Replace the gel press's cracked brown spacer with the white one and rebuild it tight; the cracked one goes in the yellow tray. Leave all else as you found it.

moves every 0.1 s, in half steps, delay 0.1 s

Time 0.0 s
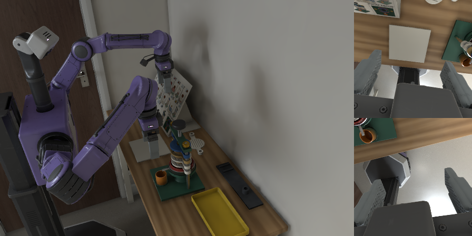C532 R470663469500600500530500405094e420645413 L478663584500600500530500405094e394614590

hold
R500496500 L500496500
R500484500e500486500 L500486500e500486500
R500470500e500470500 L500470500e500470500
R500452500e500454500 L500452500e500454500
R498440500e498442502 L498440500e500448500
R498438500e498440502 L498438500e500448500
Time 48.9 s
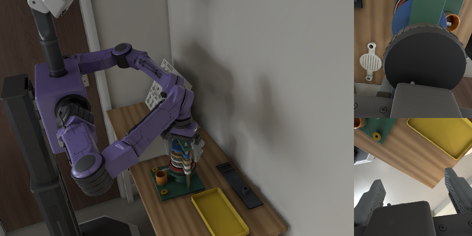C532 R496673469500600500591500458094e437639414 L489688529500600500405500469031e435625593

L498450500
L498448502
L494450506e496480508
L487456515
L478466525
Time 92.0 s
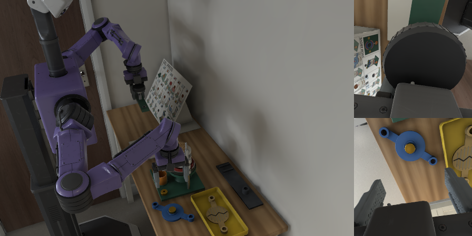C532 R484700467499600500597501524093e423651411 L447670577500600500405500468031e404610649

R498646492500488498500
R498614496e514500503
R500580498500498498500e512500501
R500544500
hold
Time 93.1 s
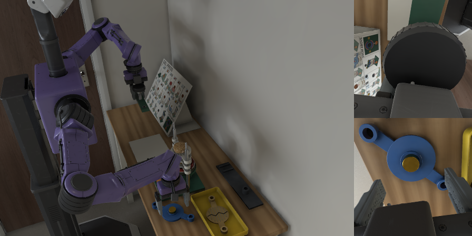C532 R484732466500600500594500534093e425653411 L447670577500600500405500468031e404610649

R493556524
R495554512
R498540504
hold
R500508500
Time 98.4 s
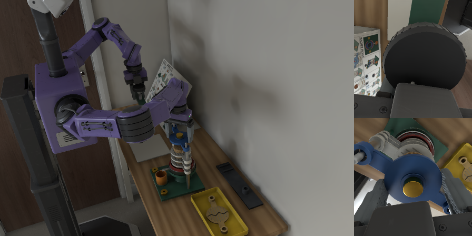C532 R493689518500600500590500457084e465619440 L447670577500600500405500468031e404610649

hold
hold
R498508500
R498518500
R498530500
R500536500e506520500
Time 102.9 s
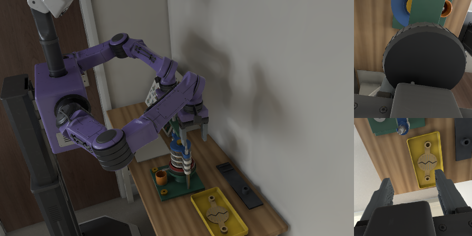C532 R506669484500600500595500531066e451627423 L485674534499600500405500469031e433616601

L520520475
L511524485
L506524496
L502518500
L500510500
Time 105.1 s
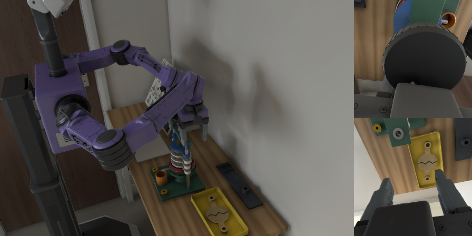C532 R506669484500600500595500531066e451627423 L489682529500600500405500469031e434622593

hold
hold
L500502500
L500506500
L500514500e504516504
L500520500
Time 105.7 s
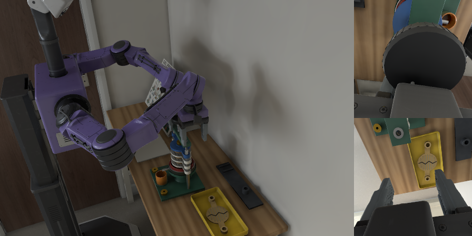C532 R506669484500600500595500531066e451627423 L489683529500600500405500469031e435622593

L498524500
L500524500
L498520500
L498514500
L498508500
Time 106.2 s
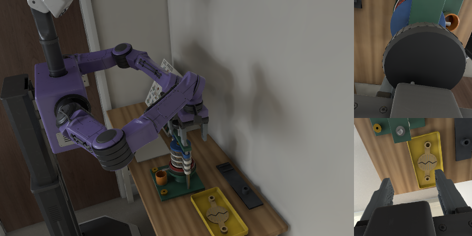C532 R506669484500600500595500531066e451627423 L489689529500600500405500469031e435625593

hold
L500498500
hold
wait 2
L498500500500500500520
hold
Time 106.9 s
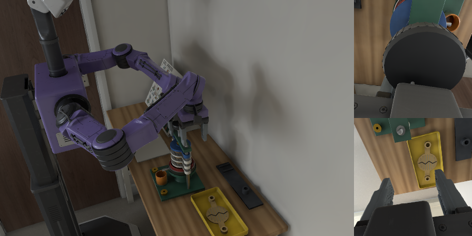C532 R506669484500600500595500531066e451627423 L489689529500600500405500469031e435626593

hold
hold
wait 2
R488502503500498500476 L500486504
R474506506 L496468508
R446514509 L493442514
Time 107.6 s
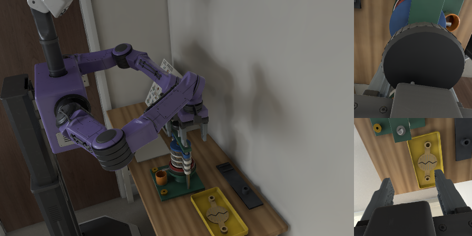C532 R506669484500600500595500531065e451627423 L489690529500600500405500469051e435626593

R421520515 L483428519e492462527
R397528518 L459438515
R385536521 L430460506
R387552521 L398488498
R397570520 L379512493e485470551
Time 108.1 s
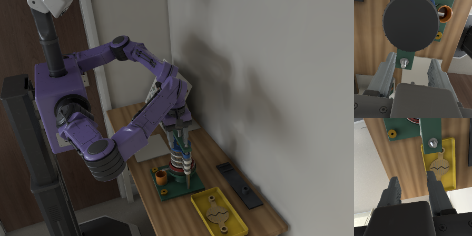C532 R489674487500600500595500532042e444632418 L483678532500600500405500469051e433618600

R427594514 L385548493e492494541
R454614509 L409582493500500502491e504522526
R480626505 L446616495e513546509
R492632502502500500500 L474638498e518564499
R498634500 L490648499e519576489
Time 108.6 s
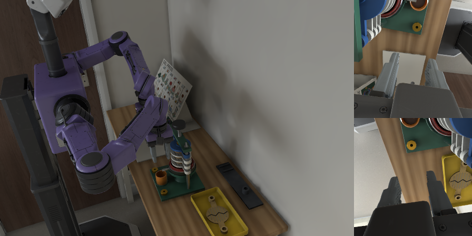C532 R475694490500600499595500532042e439639415 L462688530501600500405501469042e432617607

R500632500 L496648500e517582485
R500622500 L498642500e513580483
R500610500 L500632500e509576483
R500584500 L500604500e505560488
R502558498e517498509 L500572500e502542492
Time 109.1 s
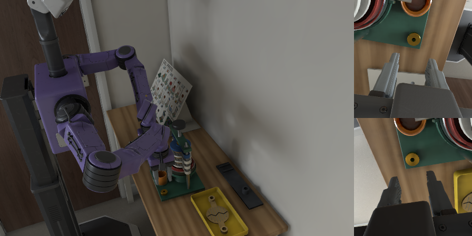C532 R474721490500600500595500532042e443639417 L461719530500600500405500469042e436634604

R500530500 L500538500
R500512500
hold
hold
hold
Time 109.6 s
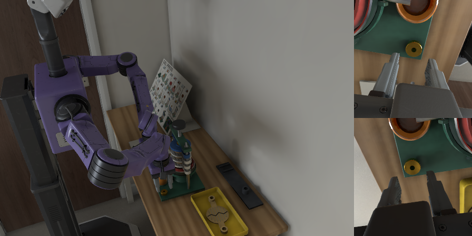C532 R474729490500600500595500532042e446639419 L461729530500600500405500469042e436639602

hold
R498510506 L502510494
R497522512 L503522490
R495536516 L503538486500498500500
R497544514 L503546488
R498544508 L504544492
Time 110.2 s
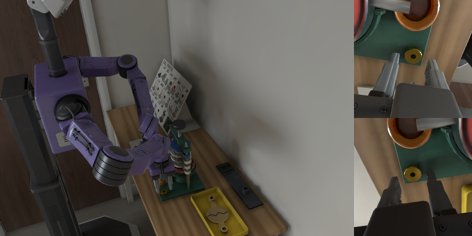C532 R474732492500600500595500532042e449639421 L462732529500600500405500469042e436641600

R498536504 L502534496e498528492
R498522502 L500522498
hold
R500502500
hold
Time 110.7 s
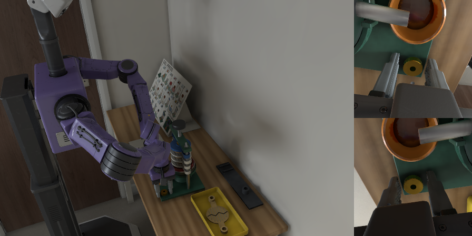C532 R474739493500600500595500532042e454639425 L462739528500600500405500468042e436646598

R500500498500502500477 L498500500500500500476
R500500500
hold
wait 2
R500500500500498500490
hold
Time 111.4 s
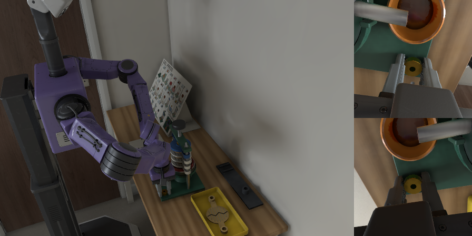C532 R474739493500600500595500531027e454639425 L462739528500600500405500468026e436646598

hold
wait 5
R500484500 L500484500
R500464500 L500466500
R500426500 L502434502
R500392500 L500404502e503444522
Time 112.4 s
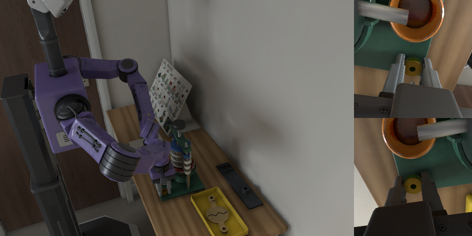C532 R474737493500600500595500532026e453639423 L462737528500600500405500468026e436645598

R500366500e464500474 L500376500e499430524
R498352500e450504471 L498362500e495424522
R498346500498494500500e461504478 L498356500500498500500e491418519
R498344500500484500500 L498354500500494500500e487416515
R500344500500464502500 L500354500500480500500e483414511
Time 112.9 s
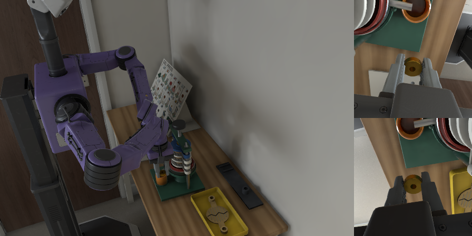C532 R474710493501600500595499532026e442638416 L462712528500600500405500468026e436630603

R502348500498444502500 L500354500500464502500e478410503
R512366503498418502500 L506364504500444502500e472406498
R522392507498398500500 L514378505500426502500e469412492
R537432512500384500500 L529412510500406500500e471426488
R545466513500376500500 L541446516500392500500e475444483
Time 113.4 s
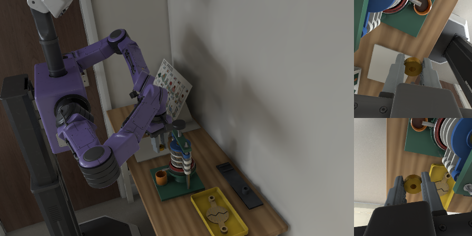C532 R476680493500600500572500569026e443634417 L463682528500600500419500442026e431611604

R553488515500372500500 L551476519500384500500e481458477
R555496515500370500500 L555490521500380500500e484468475
R555498515502370500500 L557496523500380500500e488474471
R553500515502370500500 L557498523500380500500e490480469
R553500515502370498500 L557500523500380498500e492484466
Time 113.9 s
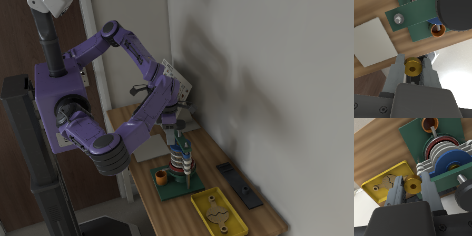C532 R486675496499600499487500599026e449629422 L473675532500600500489500401026e427602599

R553500513502372498500 L557500523500382498500e492490466
R549500513502382498500 L551500519500392498500e494494468
R541502512500396500500 L543502515498410498500
R529512508500426500500 L529510510500438500500
R516520505500456500500 L516518507500464500500
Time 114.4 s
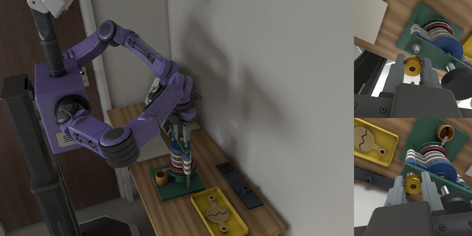C532 R496676499500600500418500558026e455627426 L484676536500600500561500421026e425600592

R506518502 L506518504
hold
R500502500500498498500
hold
hold
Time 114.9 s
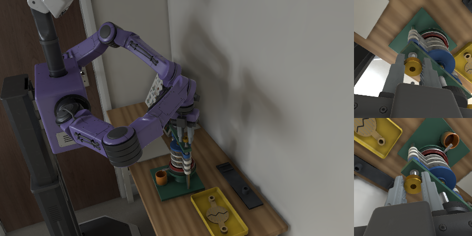C532 R499678499500600500406500534026e456628427 L487678537500600500577500436026e426601590

hold
R498506502 L498506500
R496512502 L498512500
R496516502 L498516500
R498514502 L500514500
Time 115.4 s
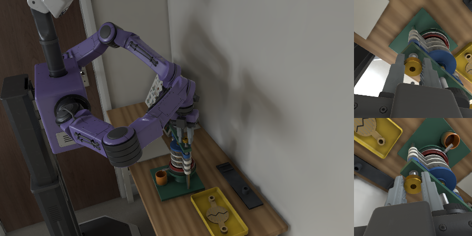C532 R499679500500600500406500534026e456628427 L487679537500600500577500436026e426601590

R500510500 L500510500
R500506500
hold
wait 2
R500504500 L500504500
R500508500 L500508500
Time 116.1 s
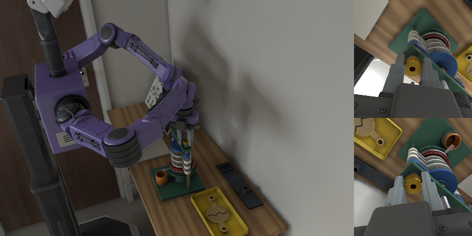C532 R499681500500600500406500534026e456629427 L487681537500600500577500436026e426602590

R500512500 L500512500
R498512500500508502500 L500512500500506500500
R498508502500546502500 L500508500500546500500
R500504500500592500500 L498504500500590500500e516524527
R500504500500624500500 L498502500500624500500
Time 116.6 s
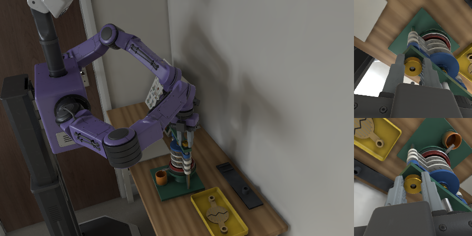C532 R499683500500600500409500541026e456629427 L487683537500600500572500431026e427603590

R500504500500638500500e498496500 L498502502500638500500e520540539
R500504500500642500500 L498502502500642500500
R500504500500644500500 L498502502500644500500
R500504500500644500500 L498502502500644502500e518546527
R500504500500644500500 L498502502500644502500
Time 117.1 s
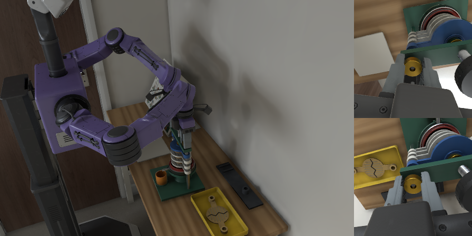C532 R499683500500600500471500596026e456627427 L487683537501600500495500400026e431610597

R500504500500642500500 L498502504500644502500e516550525
R500504500500642500500 L498502504500644500500
R500504500500644500500e498492500 L498502504500644500500e511550521
R500504500500644500500 L498502504500642500500
R500504500500644500500 L498502504502642500500e509550513
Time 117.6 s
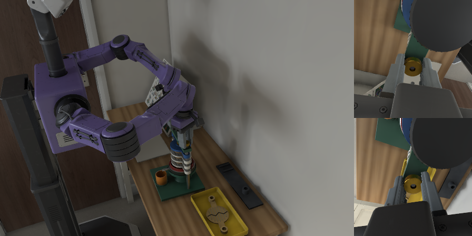C532 R499683500500600500568500573026e456624428 L487683537500600499411500455026e434620602

R500504500500644500500 L498502504502644500500
R500504500500644500500 L500502504502644500500e506550508
R500504500500644500500e498488502 L500502504500644500500
R500504500500642500500 L500502504500644500500
R500504500500642500500 L500502504500644500500e502544504
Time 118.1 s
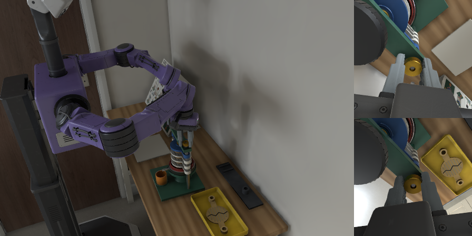C532 R499683500500600500594500467026e455621428 L487683537500600500422500563026e435630603

R500504500500644502500 L500502504500642500500
R500504500500644502500e498482506 L500502504500642500500e502548498
R500504500500644500500 L502502504500642500500
R500504500500636500500 L502502502500636500500e500546492
R500504500500596500500 L502502502500596500500
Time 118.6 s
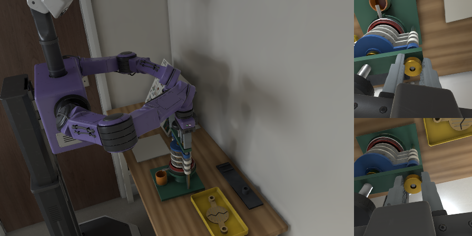C532 R499683500500600500519500402026e455617429 L487684537500600500516500599026e436639603

R500504500500552502500 L502502502500552500500
hold
hold
hold
hold
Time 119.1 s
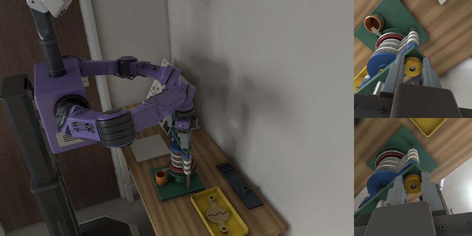C532 R499683500500600500477500403026e454615430 L487684537500600500556500583026e436643602

R500504500500454500512e502516496 L502502502500454500512
R500504500500408500500 L500502502500406500500
R500502500500372500500 L500502502500372500500e499464512
R500498502500362500500 L500500500500362500500
R498498500500358500500 L498500498500360500500e496460506
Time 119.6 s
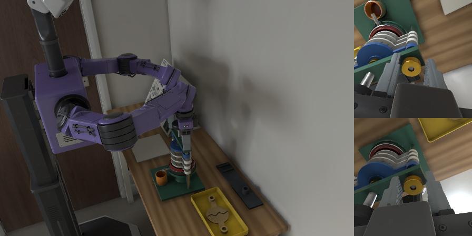C532 R499684500500600500518500402038e455617429 L487684537500600500517500599038e436639603

R498500500500358500500 L500498500500358500500
R500500500500358500500e504524496 L500498500500358500500e498458500
R500500500500358500500 L500498500500358500500
R500500500500358500500 L500500500500358500500e496462496
R500500500500358500500 L500500500500358500500
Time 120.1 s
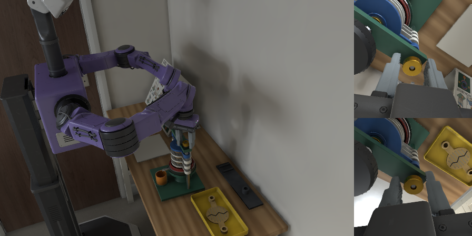C532 R499684500500600500590500456038e456622428 L487684537500600500431500572038e435630604

R500500500500358500500 L500500500500358500500
R500500502500358500500 L500500500500358500500e491456491
R500500500502358500500 L500500500500358500500
R500500500502358500500e502518496 L498498500500358500500e489460487
R500500500500358500500 L500498502500358500500
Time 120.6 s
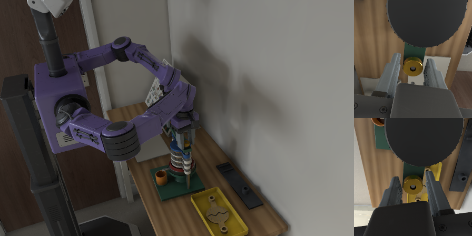C532 R499684500500600500577500564038e456624428 L487684537500600500406500466038e434620602

R498500500500358500500 L500498500498358500500
R498500500500358500500 L500500500498358500500e487458479
R498500500502358500500 L500500500500360500500
R500500500502358500500 L500500500500360500500e484464475
R500500500502358500500 L500498500500358500500
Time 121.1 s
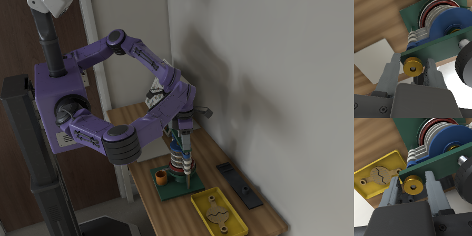C532 R499684500500600500493500600038e456627428 L487684537500600500473500404038e431611597

R500500500500358498500 L500498500500358500500
R500500500500366500500 L500498502500366500500e482468469
R500498500500406500500 L500498502500406500500
R500496500500458500480 L498496502498458500480
R500496502500528500500e500504498 L500498500498528500500
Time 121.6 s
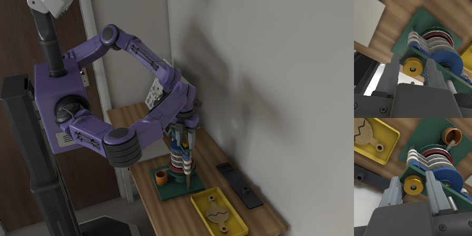C532 R499684500500600500411500546038e456629427 L487684537500600500568500426038e427603591

R500498500500586500500 L500498500500586500500
R500498500500624500500 L498498502500624500500e518532531
R500498500500640500500 L498498502500638500500
R500498500500644500500 L498498502500642500500e518542535
R500498500500644500500 L498498502500644500490
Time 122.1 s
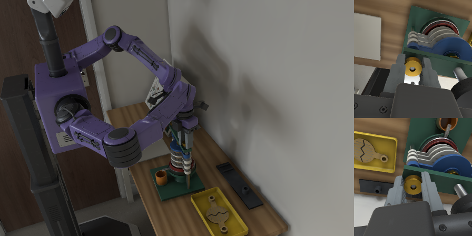C532 R499684500500600500434500575027e456629427 L487684537500600500536500407025e430607595

R500498500500644500500 L498498502500644500500e518544527
R502498500500644500500 L498498502500644500500
R502498500498644500500 L498498502500642500500e513546523
R502498500498644500500 L498498504500642500500
R500498500498644500500 L498498504500642500500e511548519
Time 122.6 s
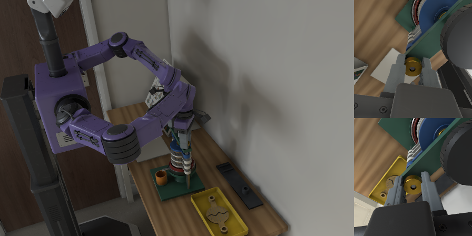C532 R499684500500600500542500591027e456626428 L487684537500600500429500430025e433616600

R500498498498644500500e498490500 L498498504500644500500
R500498498498644500500 L498498504500644500500
R500498498498644500500 L500498504500642500500e507548512
R500498498498644500500 L500498504500642498500
R500498498498644502500 L500498504500642498500e505548510
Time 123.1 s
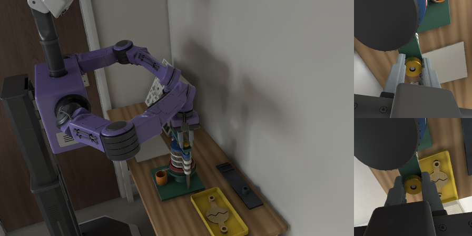C532 R499684500500600500600500508027e456623428 L487684537500600500404500526025e435626603

R500498498500644502500 L500498504500642498500
R500498498500644502500e498486504 L500498504500642500500e504548502
R500498498500644500500 L500498504500644500500
R500498498500644500500 L502498504500644500500e500550498
R498498500500644502500 L502498502500642498500
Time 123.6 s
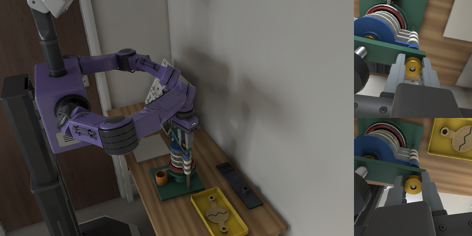C532 R499684500500600500565500424027e455619429 L487684537500600500464500593025e436635604

R498498500500636502500e496480506 L502498502500634498500
R498498500500596502500 L502498502500596500500
R498498500500552500500 L502498502498552500500
hold
hold
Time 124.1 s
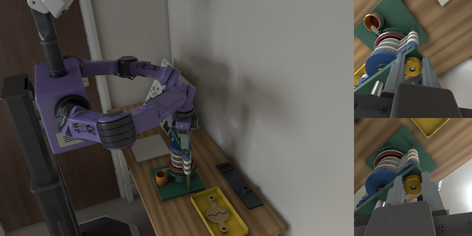C532 R499684500500600500478500402027e454616430 L487684537500600500554500584025e436643603

hold
hold
R498498500500452500512 L500498502500454500514e500492502
R498498500500406500500 L500498502500406500500
R500500500500372500500 L500500500500370500500
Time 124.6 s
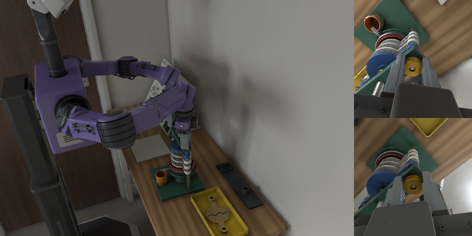C532 R499684500500600500481500402039e454616430 L487684537500600500551500586036e436642603

R500500500500362500500e506524496 L500500500500360500500e498458508
R500500500500358500500 L500500500498360500500
R500500500500358500500 L500498500498360500500e498462504
R500500500500358500500 L500500500500358500500
R500500500500358500500 L500500500500358500500e496458498
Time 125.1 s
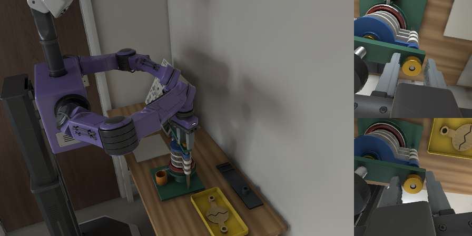C532 R499684500500600500572500431039e455620428 L487684537500600500456500590039e436634604

R500500500500358500500 L500500500500358500500
R500500500500358500500 L500498500500358500500e494458494
R500500500500358500500 L500498500500358500500
R500500500500358500500 L500498502500358500500e491458491
R500498500502358500500 L500498502500358500500
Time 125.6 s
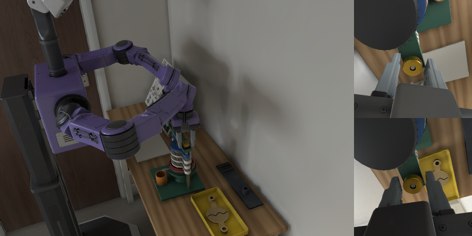C532 R499684500500600500596500528039e456623428 L487684537500600500400500507039e435624603

R498500500502358500500 L498500500500358500500e489458487
R498500500500358500500 L500500500498358500500
R498500500500358500500e502518498 L500500500498358500500e489460483
R500498500500358498500 L500498502498360500500
R500500500502358500500 L500498502500360502500
